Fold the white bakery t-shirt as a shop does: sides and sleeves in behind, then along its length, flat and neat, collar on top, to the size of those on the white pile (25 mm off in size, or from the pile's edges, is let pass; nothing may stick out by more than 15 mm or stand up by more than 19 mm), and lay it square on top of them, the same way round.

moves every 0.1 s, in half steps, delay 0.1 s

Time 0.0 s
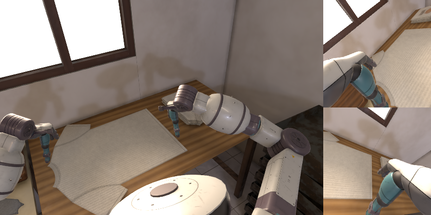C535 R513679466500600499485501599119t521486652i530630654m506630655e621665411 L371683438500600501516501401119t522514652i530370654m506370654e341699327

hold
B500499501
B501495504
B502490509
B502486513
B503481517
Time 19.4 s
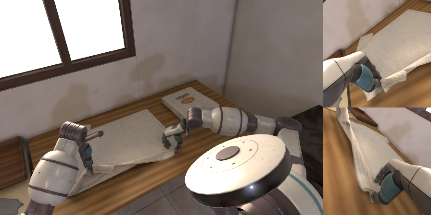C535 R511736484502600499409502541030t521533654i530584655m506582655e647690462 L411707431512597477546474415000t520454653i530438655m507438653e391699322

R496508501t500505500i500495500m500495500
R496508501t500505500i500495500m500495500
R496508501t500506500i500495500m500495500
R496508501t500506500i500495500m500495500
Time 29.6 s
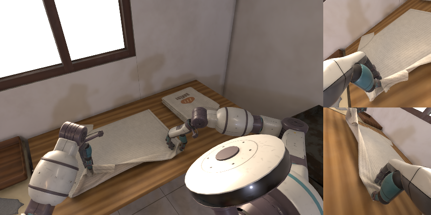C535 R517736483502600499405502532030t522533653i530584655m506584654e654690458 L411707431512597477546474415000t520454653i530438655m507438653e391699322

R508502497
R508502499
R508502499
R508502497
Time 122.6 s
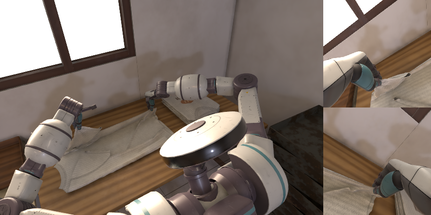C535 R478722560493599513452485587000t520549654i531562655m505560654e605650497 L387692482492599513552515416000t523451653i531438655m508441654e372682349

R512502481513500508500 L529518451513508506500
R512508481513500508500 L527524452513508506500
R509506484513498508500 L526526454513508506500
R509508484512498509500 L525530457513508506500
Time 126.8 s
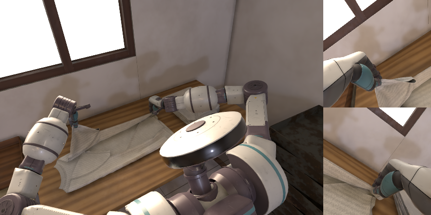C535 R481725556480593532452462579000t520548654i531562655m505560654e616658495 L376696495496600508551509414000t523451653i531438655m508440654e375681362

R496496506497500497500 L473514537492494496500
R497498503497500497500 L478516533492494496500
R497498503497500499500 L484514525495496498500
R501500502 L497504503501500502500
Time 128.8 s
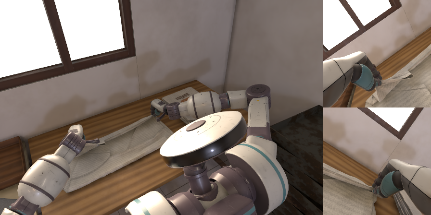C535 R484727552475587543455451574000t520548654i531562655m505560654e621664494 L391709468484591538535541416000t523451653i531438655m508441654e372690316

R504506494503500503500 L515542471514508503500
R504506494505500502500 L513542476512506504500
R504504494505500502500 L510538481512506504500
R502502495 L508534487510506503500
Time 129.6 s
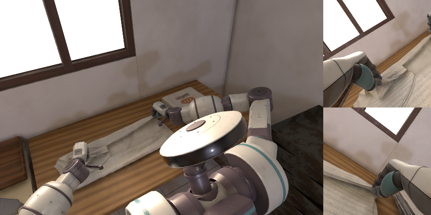C535 R485728550472584547456446572000t520548654i531562655m505560654e624667493 L395723461483584552526554420000t523451653i531438655m508440654e375693302

hold
hold
R502502499 L503502497
R503504497 L504506494
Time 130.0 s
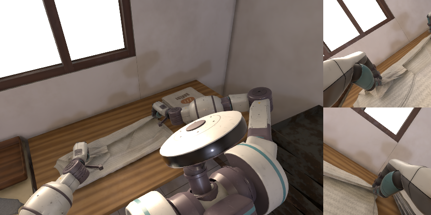C535 R485729550472584547457445572000t520548654i531562655m505560654e624667493 L395723460483584552526554420000t523451653i531438655m508440654e375693302

R505504496503500501500 L507508489503500501500
R505504496 L509508488
R504506494 L510508486503500501500
R504506494503500501500 L510510486
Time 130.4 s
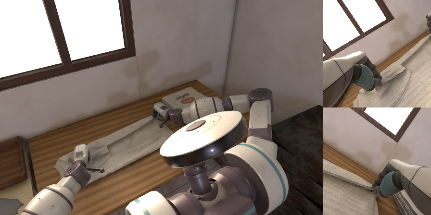C535 R486730549471583548457444571000t520548654i531562655m505560654e625668493 L397725458483583553526556421000t523451653i531438655m508440654e375693299

R504506494 L512512485503500501500
R506506494503500501500 L512510485
R506508494 L511510483502500499500
R507508495503500501500 L509510484503500501500
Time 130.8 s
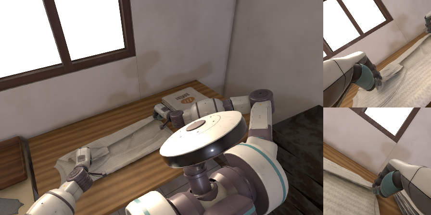C535 R487731547471582549457443570000t520548654i531562655m505560654e626670492 L399727455482582554526557422000t523451653i531438655m508440654e376693296

R505506496 L510512486503500501500
R504506494501500502500 L509510488
R502504495501500502500 L507508489502500499500
R503504497 L505506492e500492494
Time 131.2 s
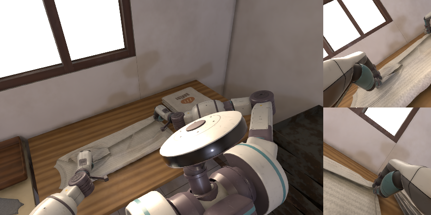C535 R488732546470581550458442569000t520548654i531562655m505560654e627671492 L401729452482581555525558423000t523451653i531438655m508440654e377694294

L502504495
hold
hold
hold
L506500500
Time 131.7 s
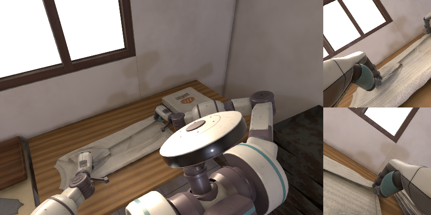C535 R488733546470581550458442569000t520548654i531562655m505560654e627671492 L401730451482581556526558423000t523451653i531438655m508440654e377693293

L514500497500498500500
L518500496501496502500
L519500495501496502500
L521502494500496500500
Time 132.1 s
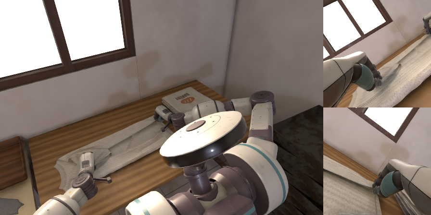C535 R488733546470581550458442569000t520548654i531562655m505560654e627671492 L405730451480581555527559424000t523451653i531438655m508440654e377694294

L523502494500496500500
L525502493500496500500
L523500494500494500500
L524500496500494500500
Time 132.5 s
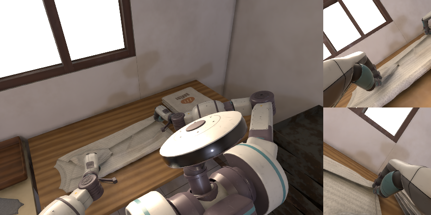C535 R488733546470581550458442569000t520548654i531562655m505560654e627671492 L409730449479581555529559425000t523451653i531438655m508440654e377696295

L522502496500496500500
L518502496500496500500
L514502497
L508502499
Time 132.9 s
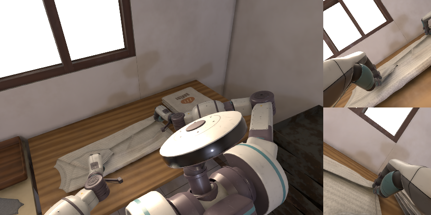C535 R488733546470581550458442569000t520548654i531562655m505560654e627671492 L414730448477581554532559426000t523451653i531438655m508440654e377700298

L502500499
hold
hold
L500500500497500499500t503469486
R500498500499500498500t504524490i498489495m501499497 L500498500t501480491i498512494m498501497
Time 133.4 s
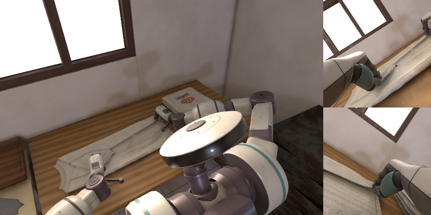C535 R488733546470581550458442569000t520548654i531562655m505560654e627671492 L414731448477581554532558425000t523451653i531438655m508440654e377700299

R502496499497500497500t502500497i499508499m501514500 L500498500497500499500t499502498i499492500m498487500
Rt501483500i499520501m501523501 L500498500497500499500t498518500i500480500m498475502
R500496500497500499500t502479500i499521501m501521501 L500498500496500499500t499522501i499478500m500478502
R500496500497500499500t501480501i499519500m500515501 L500498500496500499500i499481500m500484501
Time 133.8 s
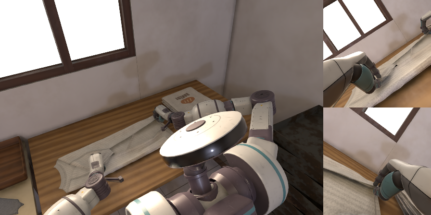C535 R489732546471582549457443570013t521542653i530574655m506577654e627671492 L414730448478582552532557424013t521458652i531426655m506424654e377700299

R500496500497500497500t500492500i500508499m500506500 L501498502497500497500t500507501i499492500m500494500
R501496497495500498500t500499500i500502499 L501496502497500497500t500501500i500499500m500498500
Li500501500
R502498499497500499500 L500498500496500499500i500501500
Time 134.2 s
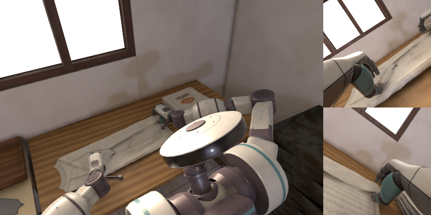C535 R489731545472584546456446572036t522529653i530586655m506586654e627669492 L414730448479584550533554423035t521470653i530414655m506414655e376699300

R503498497494500496500 L501498496493500498500
R505496492492500495500e502480499 L502496493490502497500
R508494487489500493500e506478498 L505494490487504494500
R510492486489500493500e501478497 L507492489485504493500
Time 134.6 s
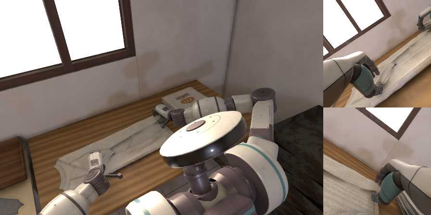C535 R490731544475588541455452575036t522530653i530586655m506586654e628666492 L415729447482588544533547419035t521470653i530414655m506414655e376697301

R510490486487500492500 L505490490481504494500
R510488486484500491500 L505488490478504493500
R510484486483500489500 L503486490478504493500
R508478487483500489500 L501482491478506493500
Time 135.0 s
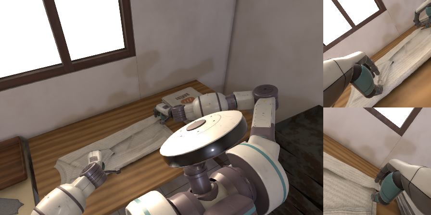C535 R492728540481593531452463580036t522530653i530586655m506586654e629661491 L416727444487594531533533412035t521470653i530414655m506414655e374693303

R504476488483500489500 L500478494478506491500
R503474490483500489500 L499476496478504491500
R502474493483500489500 L497476499478504493500
R501472497484500491500 L498476501480506492500
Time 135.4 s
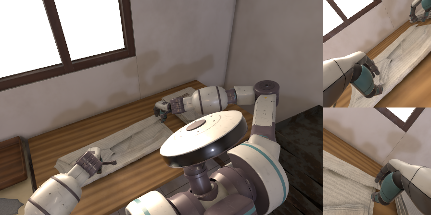C535 R494723537488597520450477583036t522530653i530586655m506586654e627655491 L416723442494599515531517406035t521470653i530414655m506414655e373690308

R499472498484500491500e487466500 L494476502482504492500e492484531
R499472496487500492500e487468500 L494474502483504494500
R497474499489500493500e487472500 L494476502485504495500
R498480501492500495500e487478500 L497480503488502496500
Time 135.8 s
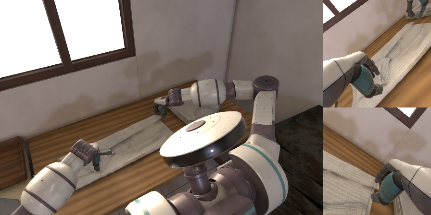C535 R494717537494599510448488585036t522530653i530586655m506586654e625648491 L415717442499600503528503404035t521470653i530414655m506414655e371687314

R500490500e492490501
Re498500501 L499498503
R498496501500500500500 L498498501500500500500
hold
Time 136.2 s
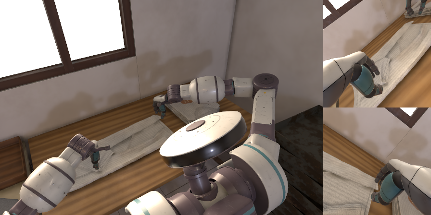C535 R494716537495600508448491585036t522530653i530586655m506586654e624647491 L415716442500600500528500404035t521470653i530414655m506414655e371687316

R499502498t500499500i500501500m500501500 L499500504500502500500t500502500i500498500m500498500
R505502492500494500500t500495500i500505500m500505500 L499496520500504500500t500505500i500495500m500495500
R510500486500488500500 L498494537500508500500
R512498481499486498500 L501492549500510500500
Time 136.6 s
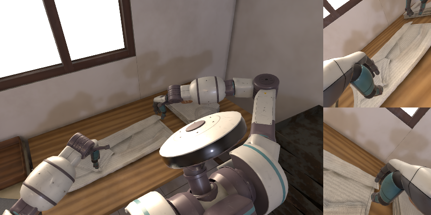C535 R494716535495600508445491583043t522527653i530590655m506590654e626648490 L414715446500600500525500403043t521474653i530410655m506410655e371688320

R511500479499484498500 L501492555500512500500
R513500476500482500500 L502494559500512500500
R515500476498480501500 L506494564500514500500
R516500475497478499500 L512492568502514499500
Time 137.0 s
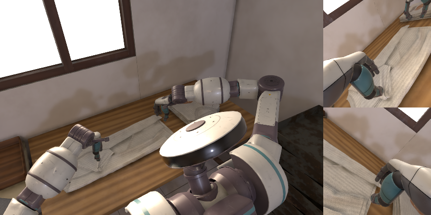C535 R497716530495600507434492575045t522525653i530591655m506591654e631649488 L415714459501600499516499401045t521475653i530409655m506409655e371690333

R516502473497478499500 L516494573503514501500e508506569
R516502473499478498500 L521496575503516501500e510502575
R514502474500476500500e525504487 L527496580502518499500
R516504473497474499500e525504487 L532498582500518500500
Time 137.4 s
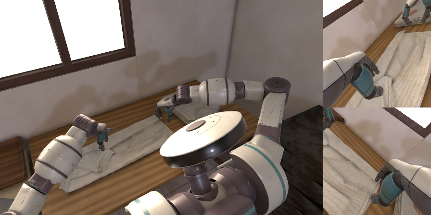C535 R501717523495600506422493562045t522525653i530591655m506591654e637650485 L420713475501600500503500400045t521475653i530409655m506409655e374692350

R514504474497472499500e523502487 L538496586501518502500
R514506474497472499500 L545498588503520501500
R514506474497472499500 L551502588502520499500
R514508474497472499500 L555504586502520499500
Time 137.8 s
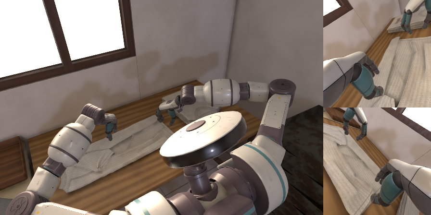C535 R504718517496600504411494544045t522525653i530591655m506591654e642651483 L429712495501600500488500401045t521475653i530409655m506409655e380693370

R513508476499470498500 L557504586503520501500
R511508479499470498500 L560506584503520501500e543498584
R510510479497472499500 L562508584502520499500e547496583
R510512481497472499500 L564510581502520499500e550500580
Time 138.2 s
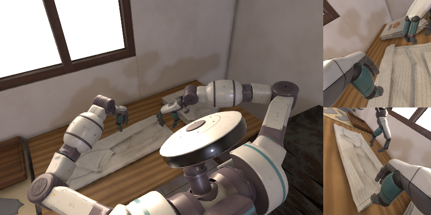C535 R506719512496600503403496523045t522525653i530591655m506591654e644653481 L442714513501600500473500404045t521475653i530409655m506409655e390693390

R508512482497472499500 L564512577502522499500e553502576
R507512485497472499500 L565512572502522499500e556500571
R505512485499472498500 L563512569504520501500e556500567
R506512487499474498500 L561514563504520501500e556502560
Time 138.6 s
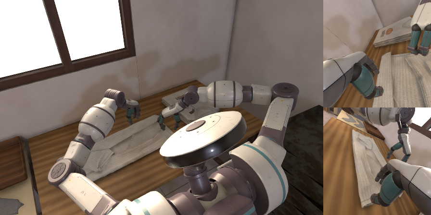C535 R508722509497600501400497505045t522525653i530591655m506591654e645655482 L454716528501600500460500409045t521475653i530409655m506409655e399692403

R505514490497474499500 L557516556502520499500e557502556
R503514490497476499500 L553516551502518499500e555502552
R501514491499478498500 L549516546502518499500e551500545
R502512493499478498500 L542518540502518499500
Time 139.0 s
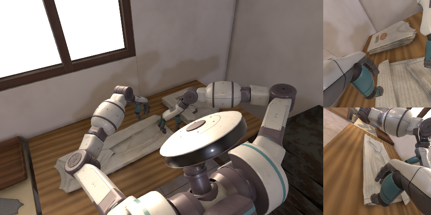C535 R509725506498600500401498484045t522525653i530591655m506591654e643657483 L468720541501600500445501417045t521475653i530409655m506409655e415692418

R502510493499480498500 L538516533502518499500
R501512496498482501500 L534516528503516501500
R499510498500484500500e488498509 L530516523503516501500
R499510498499486498500 L524516519500514500500
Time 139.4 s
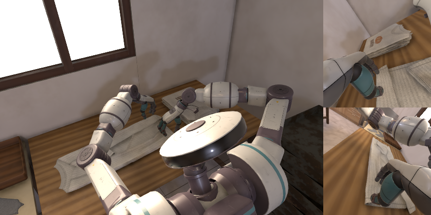C535 R509727505498600499405498470045t522525653i530591655m506591654e640658485 L475723548501600501434501424045t521475653i530409655m506409655e424693425

R499508498499486498500 L518514515500514500500
L513510512502512499500
L512514509502512499500
R499500498 L508512505500510500500e518496508
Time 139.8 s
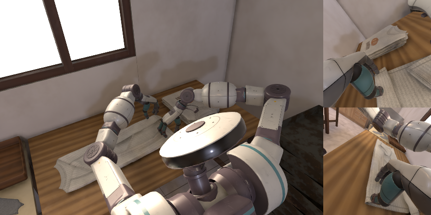C535 R509729505499600499407498464045t522525653i530591655m506591654e639659486 L478727551501600501427502431045t521475653i530409655m506409655e429694428

L506510504500508500500e513494506
R500500500 L501506502500506500500
hold
hold
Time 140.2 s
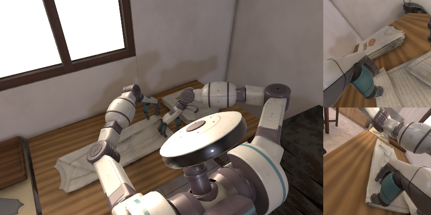C535 R509729505499600499407498464045t522525653i530591655m506591654e639658486 L479728551501600501424502435045t521475653i530409655m506409655e431693429

hold
R500506500 L500504500
R500514500 L498512501
R500520500 L496518501
R499522498 L496520501500498500500
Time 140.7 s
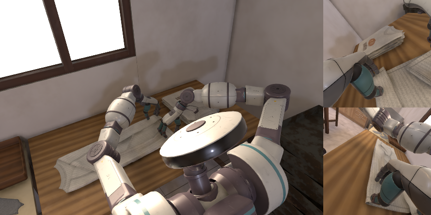C535 R509730505499600499407498464045t522525653i530591655m506591654e639659486 L479730551501600501424502435045t521475653i530409655m506409655e431694429

R499522498 L496520499
R499522498 L497520499
R500520500 L497518499
R498516501 L498514501
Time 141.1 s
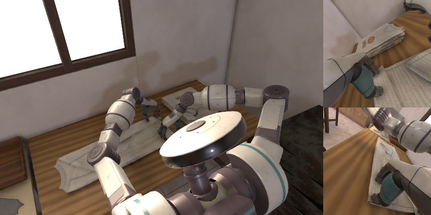C535 R509735505499600499407498464045t522525653i530591655m506591654e638661486 L478734551501600501425502434045t521475653i530409655m506409655e431696429

L498508501
L498508501
R501510502t500501500 L498508501500500500500
hold
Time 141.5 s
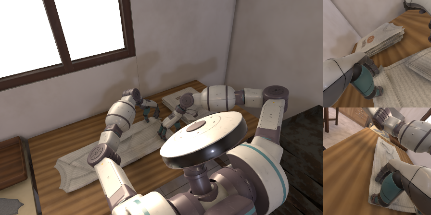C535 R509736505499600499407499464046t522524653i530591655m506591654e638661486 L478734551501600501425502434045t521475653i530409655m506409654e431697428

hold
hold
R498508501t500503500i500498500m500498500 L496508499t500497500i500503500m500502500
R496508499t500505500i500495500m500495500 Lt500494500i500505500m500505500
R493508498 L493508498i500505500
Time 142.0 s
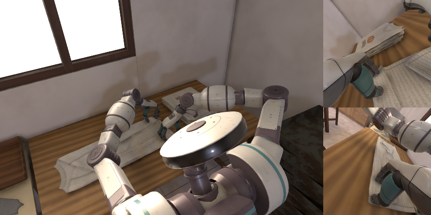C535 R508736504499600499407499464043t521525653i530589655m506589654e638661487 L478734551502600502425502434041t521473653i530411655m506411654e431697428

R493508498t500505500i500495500m500495500 L492508496i500505500m500505500
R493508498t500505500i500495500m500495500 Lt500496500i500505500m500504500
R493508498i500495500 L495508498t500497500i500505500m500504500
R493508498t500505500i500495500m500495500 L494508496t500497500i500506500m500504500
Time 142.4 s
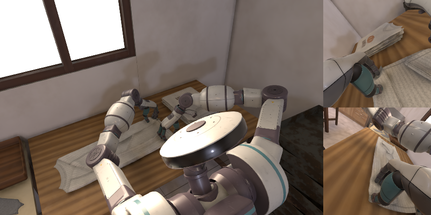C535 R507736504499600500407499464034t521529653i529583655m506583654e636661487 L477734550501600502425502434030t521468653i530417655m506417654e430697427

R493510498t500506500i500495500m500495500 L494508496t500496500i500506499m500504500
R493510498i500495500m500495500 L495508498i500506500m500504501
R493508498t501506500i500494500m500495500 L495508498t500497501i500506500m500504501
R493510498t501507500i500494500m500495500 L495508498t500497500m500504500
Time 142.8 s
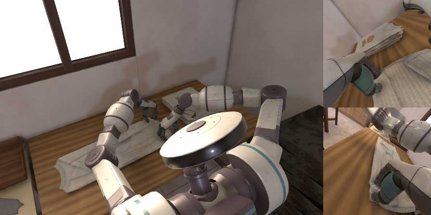C535 R506736504499600500407499464026t521532654i529578655m506578654e636661487 L476734549502600502425502434022t521464653i530422655m506421654e429698427

R495510498t501507500i500494500m500495500 L493508498t500496500i500506500m500505500
R495510498t500502499i500494499m500495500 L492508496t500495500i500506500m500505500
R493510498i500493499m500495500 L492508496i500506499m500504500
R493510498i500494500m500495500 L492508496t500496500i500507499m500505500
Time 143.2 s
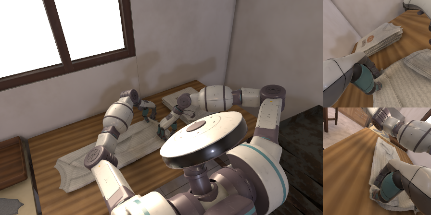C535 R504736503499600500407499464017t521534653i529571654m506572654e634661488 L475734549502600502425502434010t521459653i530429655m506427654e428698426

R496510499m500495500 Lt500495500i500507499m500505500
R497508499t501502500i500495500m500495500 Lt500495500
Ri500494499m500495500 L497508499t500494499i500502499m500505500
Ri500494499m500495500 Lt500498499m500505500
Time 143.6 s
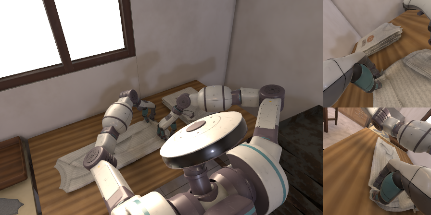C535 R503736503499600500407499464012t520533653i529565655m506566655e634661488 L474734548502600502425502434005t521457654i530431655m506431655e427698426

Ri500495499m500495500 Lm500506500
Rt501509499i500496499m500498499 Lt501492498i499506498m500502499
R501510502t503522495i500488496m500495497 Lt502479494i499513496m500505497
Rt504534489i499481491m501491494 Lt504468488i499520492m501508495
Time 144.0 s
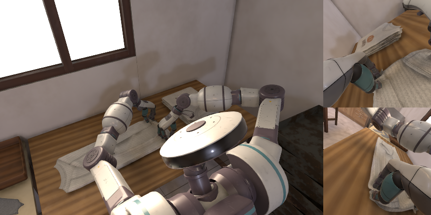C535 R503736503499600500407499464006t521535653i530561654m506563654e634661488 L474734548502600502425502434004t521457654i530431655m506434655e427698426

Rt504533488i499480490m501490495 Lt504465485i499522490m501510494
Rt504532488i498480490m501489495 Lt504465485i499522490
Li499522490
Rt504532488
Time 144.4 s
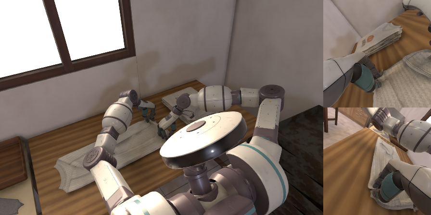C535 R503736503499600499407499464000t521541653i530560654m507562654e634661488 L474734548501600502425502434001t522455653i532433655m506434654e427698425

Rt504533487m500489494
Ri498480490m500488494
R498504501500500500500 L498504501
R495494498501500497500 L495494498499500503500
